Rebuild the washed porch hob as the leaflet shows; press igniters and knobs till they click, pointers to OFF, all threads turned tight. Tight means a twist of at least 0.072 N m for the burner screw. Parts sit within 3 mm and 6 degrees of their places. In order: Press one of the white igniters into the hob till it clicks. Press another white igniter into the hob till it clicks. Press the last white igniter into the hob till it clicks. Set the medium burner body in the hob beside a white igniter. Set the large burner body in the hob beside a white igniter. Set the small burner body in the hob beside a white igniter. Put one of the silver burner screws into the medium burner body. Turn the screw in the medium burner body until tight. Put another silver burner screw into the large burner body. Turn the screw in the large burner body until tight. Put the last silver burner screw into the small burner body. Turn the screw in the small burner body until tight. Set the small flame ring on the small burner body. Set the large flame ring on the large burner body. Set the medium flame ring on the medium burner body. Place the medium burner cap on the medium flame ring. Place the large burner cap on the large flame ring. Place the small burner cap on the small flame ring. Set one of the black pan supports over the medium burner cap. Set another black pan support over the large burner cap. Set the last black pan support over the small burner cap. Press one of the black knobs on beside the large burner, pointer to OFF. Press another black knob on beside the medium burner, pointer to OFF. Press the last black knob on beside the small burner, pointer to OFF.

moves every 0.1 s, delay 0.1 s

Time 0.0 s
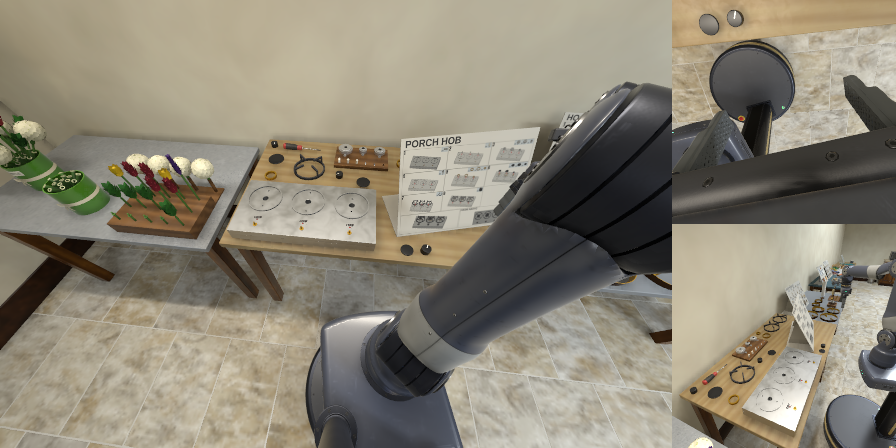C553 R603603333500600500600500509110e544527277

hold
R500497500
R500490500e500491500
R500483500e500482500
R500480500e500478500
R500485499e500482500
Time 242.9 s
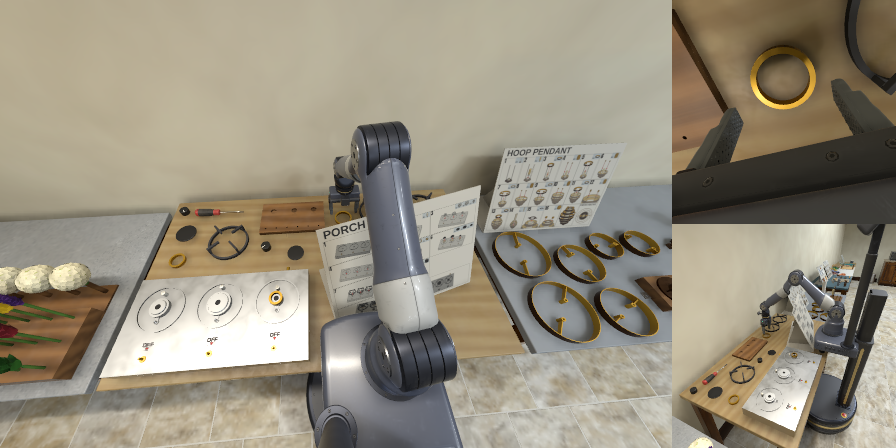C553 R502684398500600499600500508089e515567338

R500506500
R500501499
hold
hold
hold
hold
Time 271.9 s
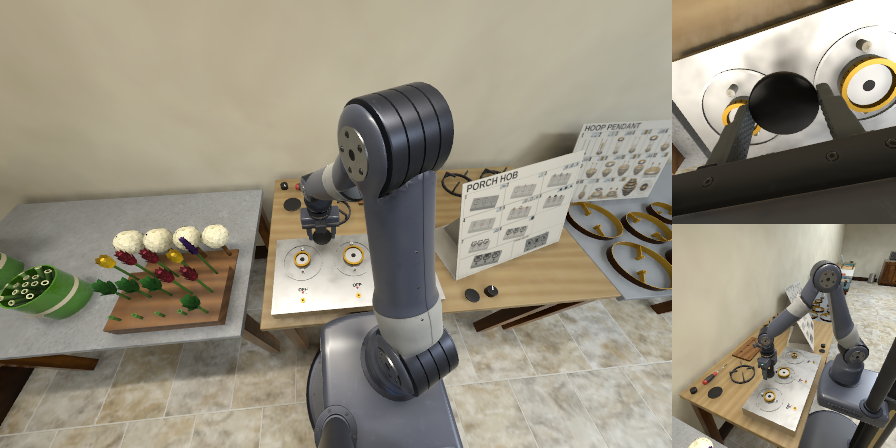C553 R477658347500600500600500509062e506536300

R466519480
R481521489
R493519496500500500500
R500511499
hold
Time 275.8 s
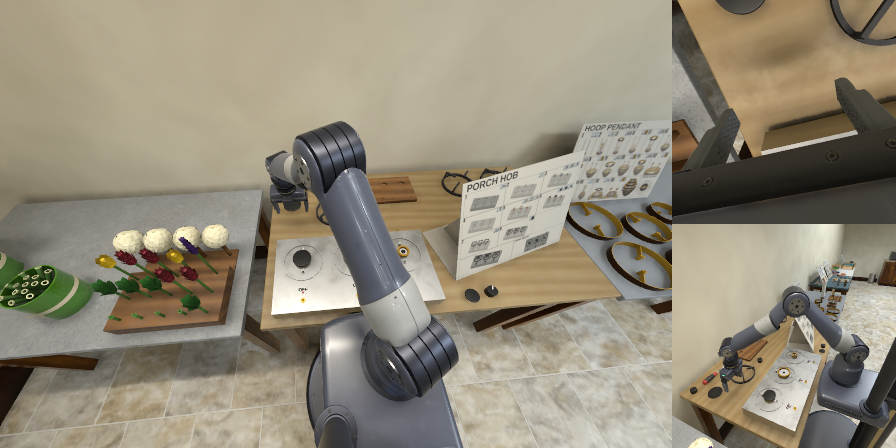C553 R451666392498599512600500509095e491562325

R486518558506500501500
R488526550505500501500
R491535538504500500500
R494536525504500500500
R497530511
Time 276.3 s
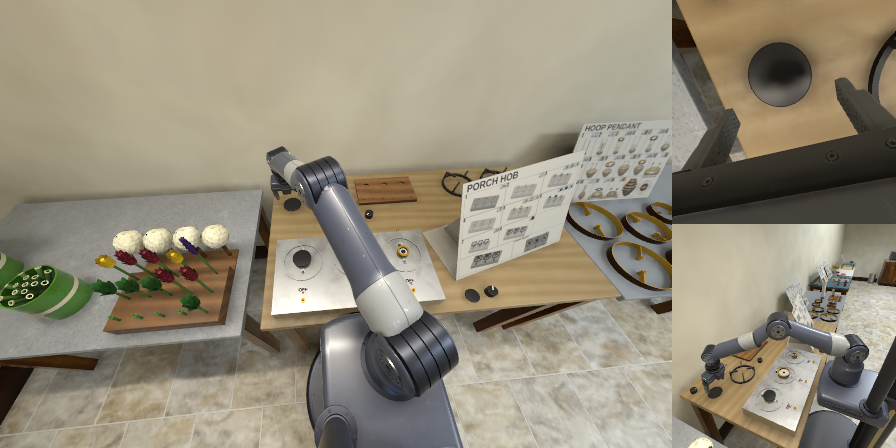C553 R445681416498598519600500509095e486589338

R500517502
R501507499
hold
hold
hold
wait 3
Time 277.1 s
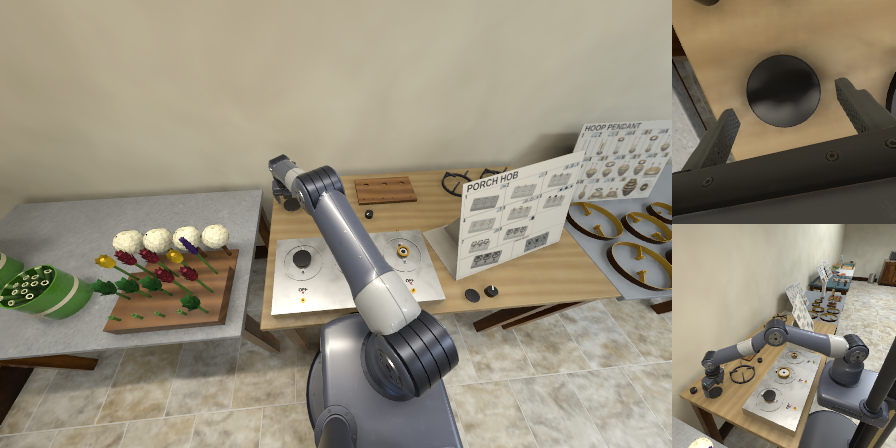C553 R444686417498598520600500509095e485593339

R500507501
R499515503
R500518503
R501514501501500501500
R501507500
hold
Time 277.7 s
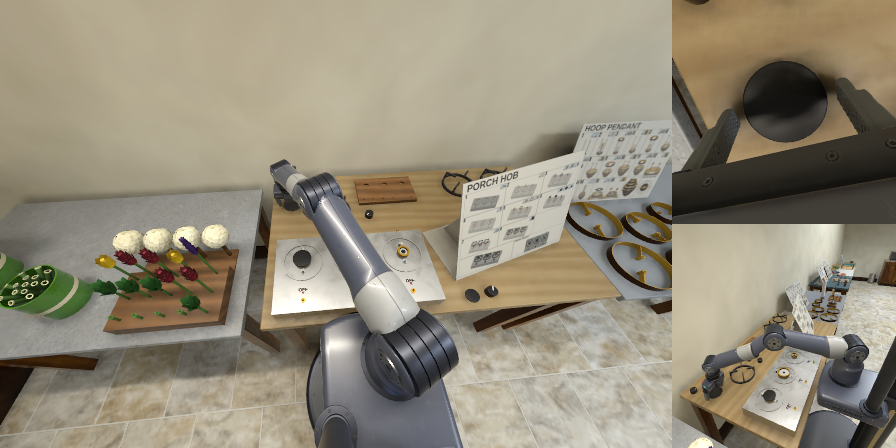C553 R444693418498598521600501509095e485599340

hold
R501499499500500500460
R501499499500500500460
R501499499500500500460
R501499499500500500460
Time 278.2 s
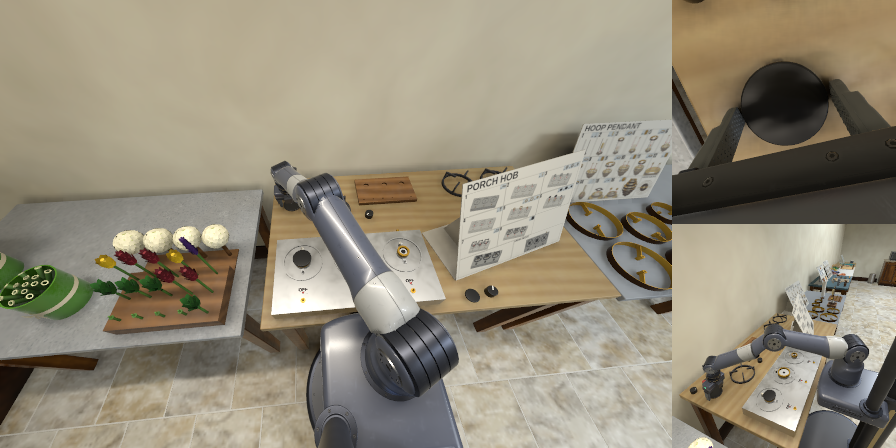C553 R444693418498598521600501509079e485599340

R501499499500500500490
R501499499500500500490
R501499499500500500490
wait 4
R501489499
R501477499500501500500
R504461496500504500500
R509451491500507500500
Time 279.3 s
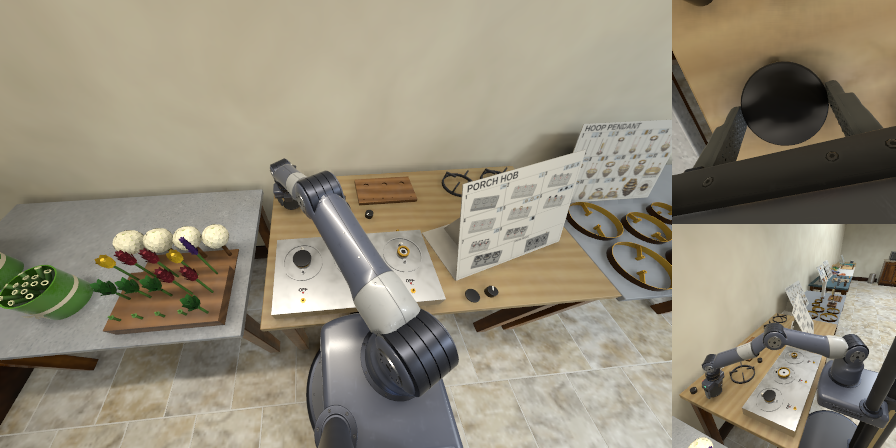C553 R444687417498598521600500508079e486593339

R517449481500509500500
R526456471499510500500
R534465463499511500500
R538476458499512500500
R539484455499513500500
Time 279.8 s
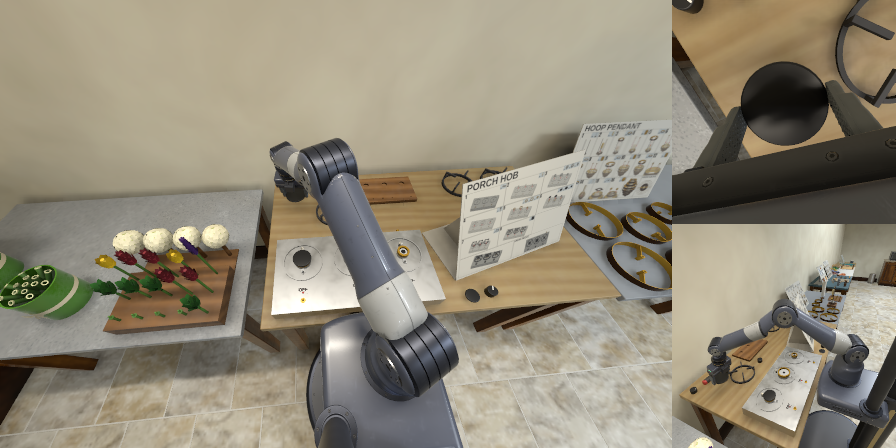C553 R457665404501598520599501489079e494563328

R541487454499513500500
R542488453500514500500
R541490454500513500500
R542492453499513499500
R542493453499513499500
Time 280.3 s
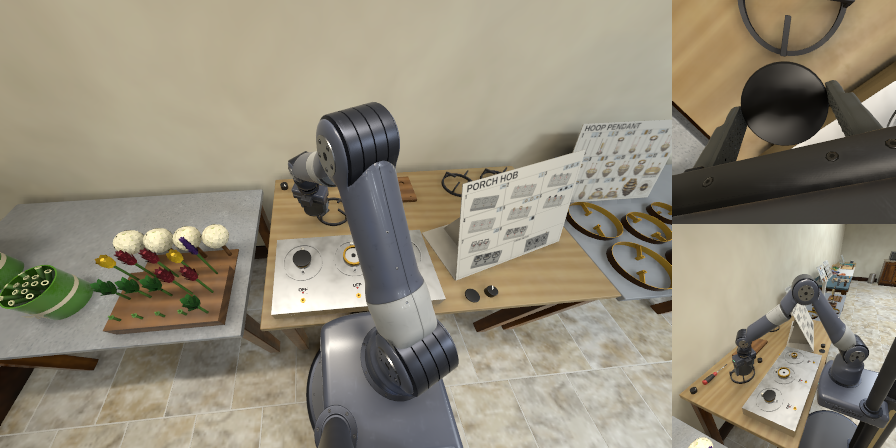C553 R479659379506598519594501465079e505543312

R541494454500513500500
R540495454500513500500
R542498453500512499500
R540502455500511499500
R534510462500509500500
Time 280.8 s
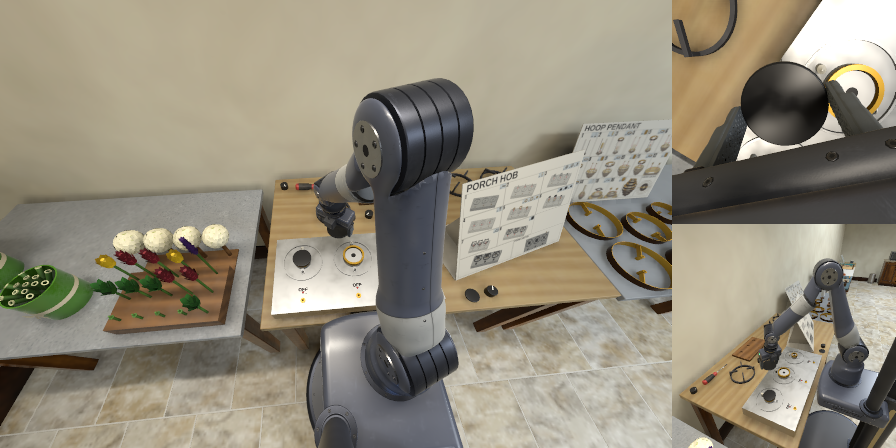C553 R501658354511598517583501444079e516533297

R527518470500507500500
R516521482500505499500
R506519492
R501511498500501500500
hold
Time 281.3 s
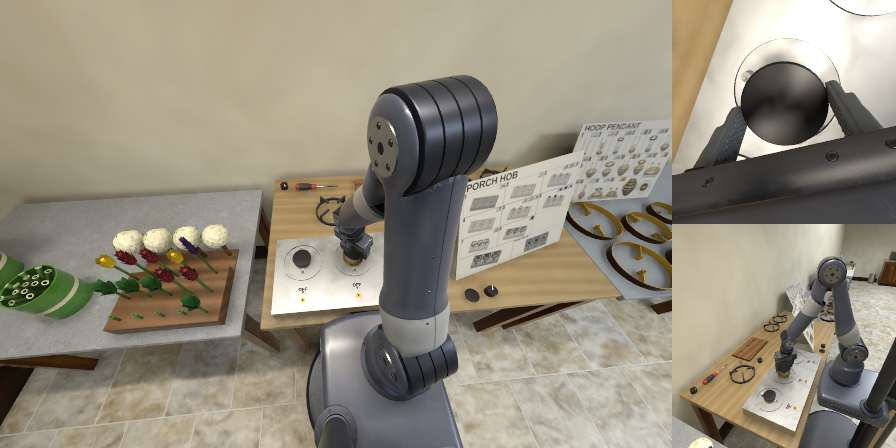C553 R510668343513598516577501436079e516534301

hold
hold
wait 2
R500499501
hold
hold
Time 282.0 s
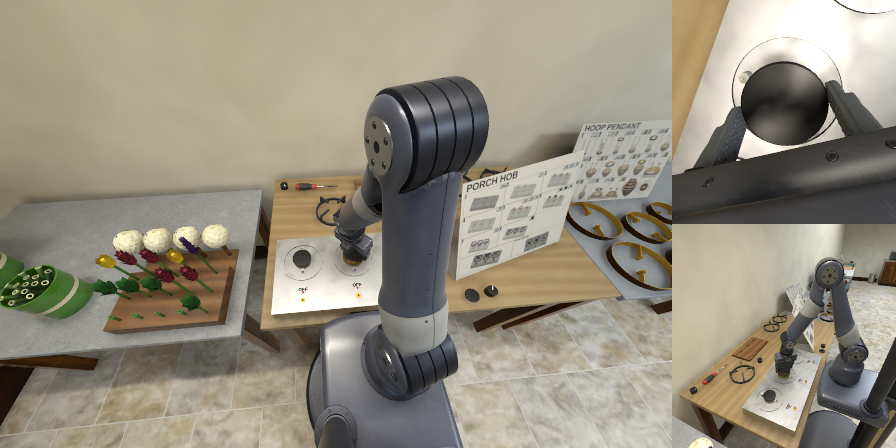C553 R510668344513598517577501436079e516534301

hold
R500504498
R499509497
R499510498
R500507499
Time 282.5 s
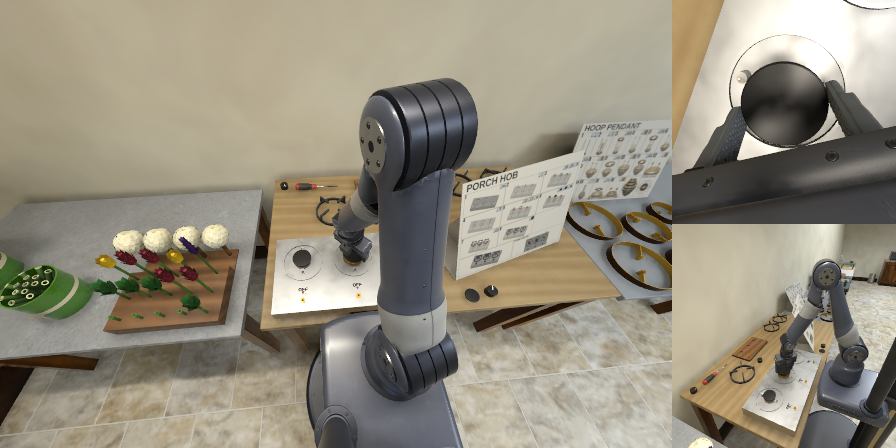C553 R510671343513598516577501436079e514536304

R500506499
R501506499
R501504500
hold
hold
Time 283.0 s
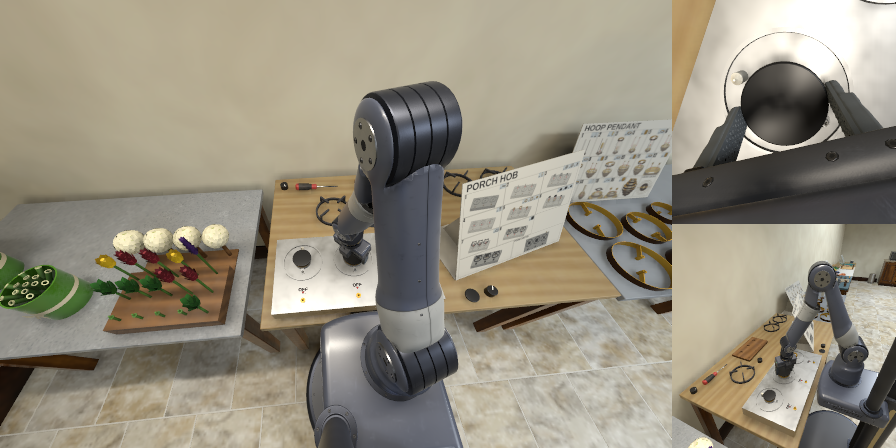C553 R510674343513598517577501436079e513537306

R500501499500500500510
hold
R501500500
hold
R501494500
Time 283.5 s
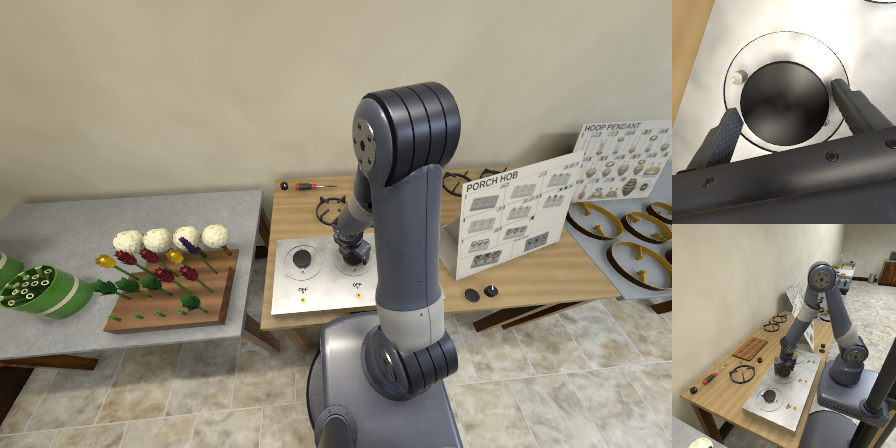C553 R510674343513598516577501436089e513537307

R500484499
R506476498500499500474
R517472495499497500500
R532476490498496500500
R548483485497494501500
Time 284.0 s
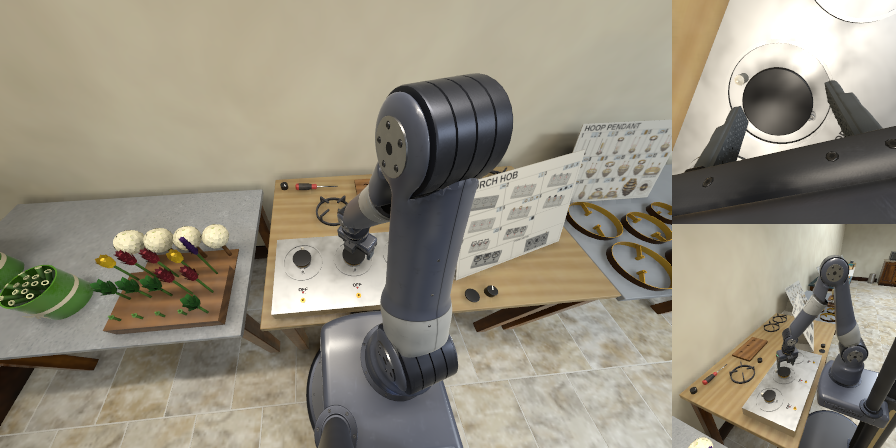C553 R517662341512598516579500439069e521531294

R556492483497493501500
R559497483497493501500
R561500482496492501500
R560503481496491500500
R559504482497491500500
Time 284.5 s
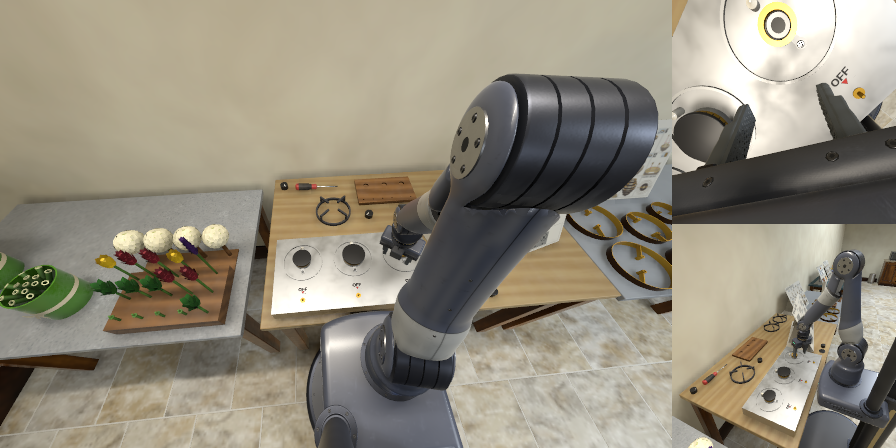C553 R548661332507599511587499451063e535528287

R560505482497492501500
R561507482496492501500
R561508482496491501500
R559509482497491500500
R559511482497491500500
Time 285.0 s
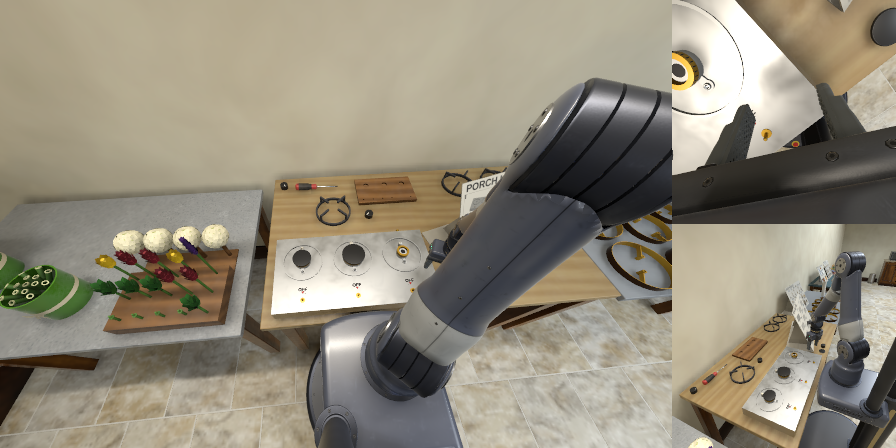C553 R580664323503600506594499466063e552531289

R560515482497491501500
R558520483497492501500
R550528485497493501500
R540537487497493501500
R526537492498495500500
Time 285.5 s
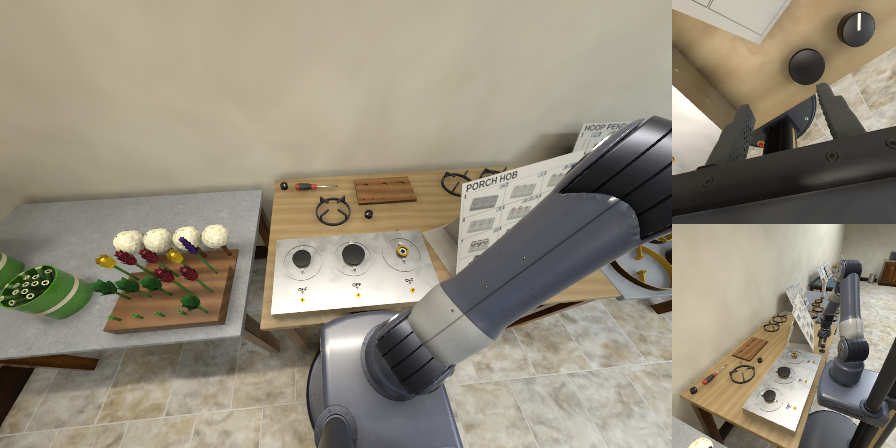C553 R608677314500600502598501480063e576543293

R513531496498497500500
R504519499499498500500
hold
R500502500
R499500500
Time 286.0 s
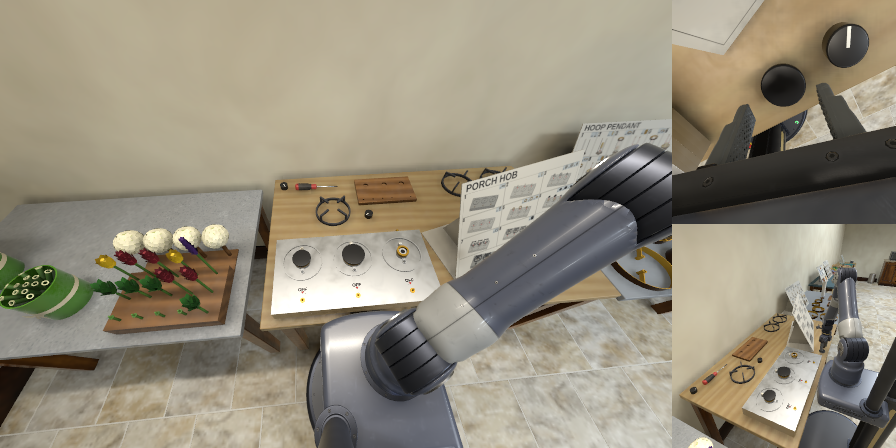C553 R612686313499600501599501483063e584550296

hold
hold
hold
R499500500
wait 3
R501508502
R502516504
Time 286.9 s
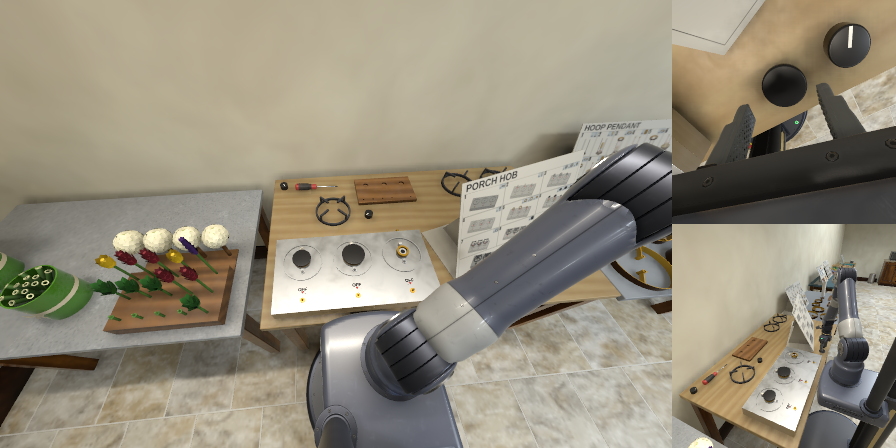C553 R612687314499600500599501483063e585551296

R501518503
R500515501
R500509500500500499500
hold
hold
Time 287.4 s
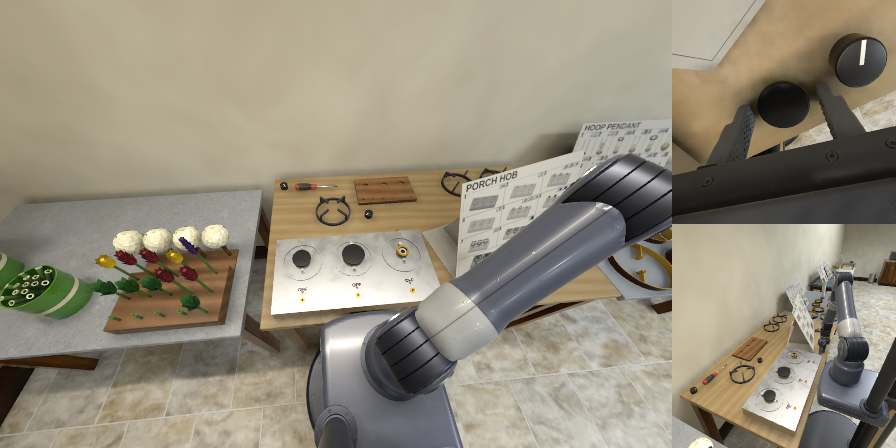C553 R612694314500600500599500483063e588556299

R499499499500500500460
R499500500500500500460
R499500500500500500460
R500500500500500500460
R500499500500500500490
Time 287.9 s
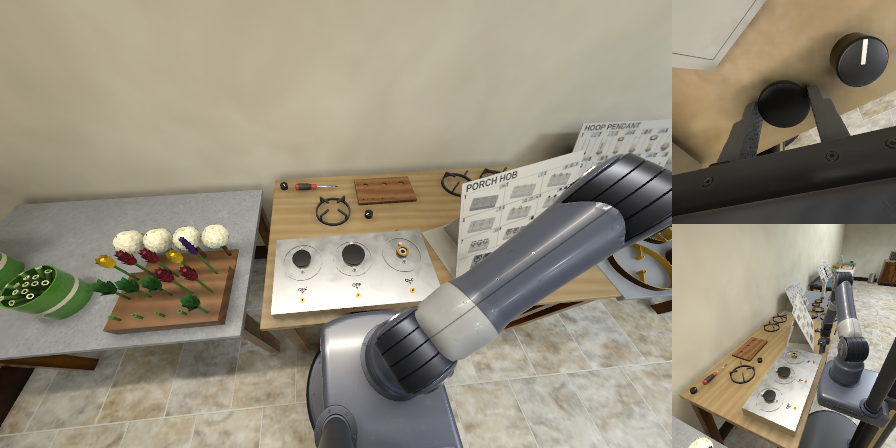C553 R612694314500600500599500483046e588556299

R500499500500500500490
R499499500500500500490
hold
hold
R500500499
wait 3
R500490500
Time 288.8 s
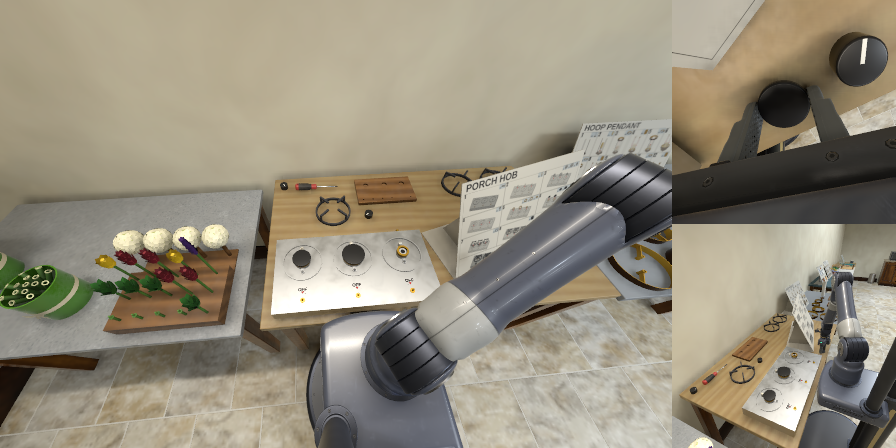C553 R612694314500600500599500483046e588556299

R499479500
R496465502500499500500
R491456505500497500500
R481453511500495500500
R470457517500495500500
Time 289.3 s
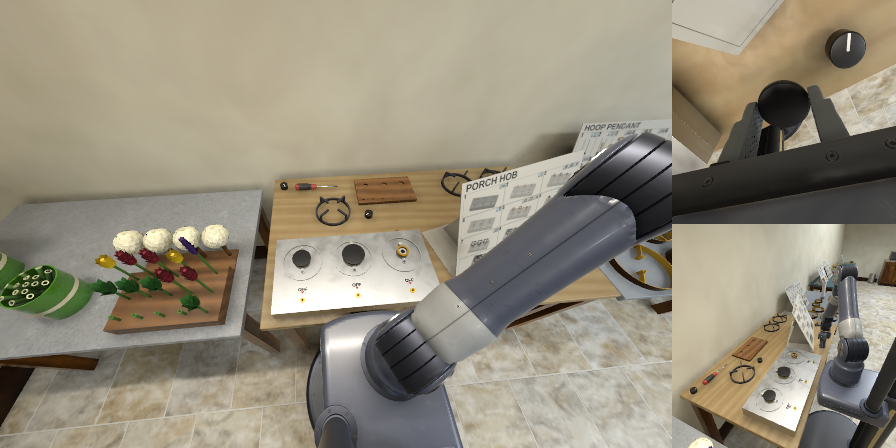C553 R608675317500600500599500487046e574543294

R460469523500495500500
R454479526500494501500
R452485528500494501500
R450487529500494501500
R449490529500495500500
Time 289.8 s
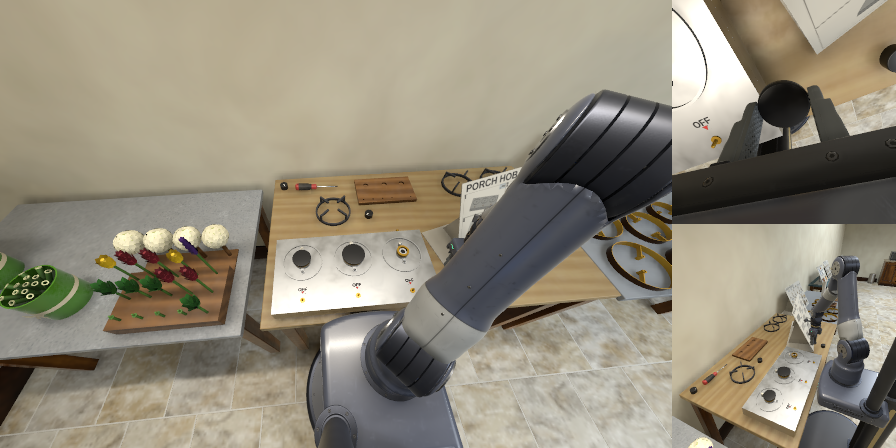C553 R584663331500600500600500498046e555534295

R449492530500495500500
R450495529500494501500
R451498528501495501500
R458505525501496501500
R468513519501497501500
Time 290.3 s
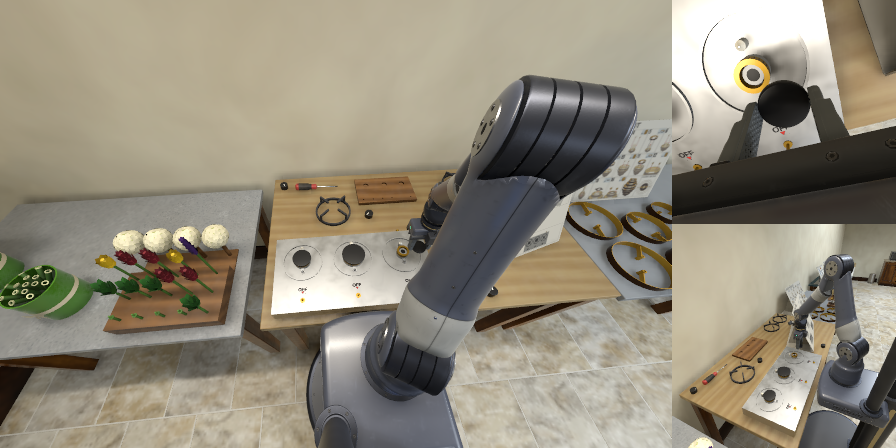C553 R557661345500600500600500507046e542533300

R483518511500498501500
R494517504
R499511501
hold
hold
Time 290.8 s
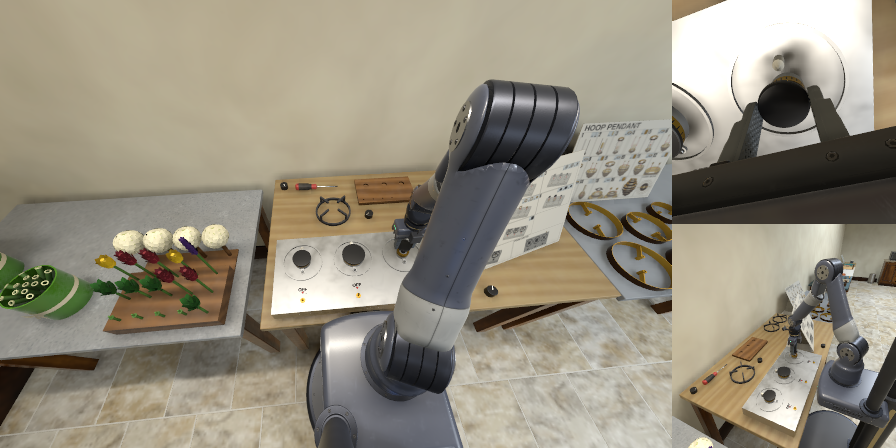C553 R553668349500600500600501509046e542537307

hold
hold
hold
R501500499
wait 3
R501504497
R502508495
R502509496
R501507498
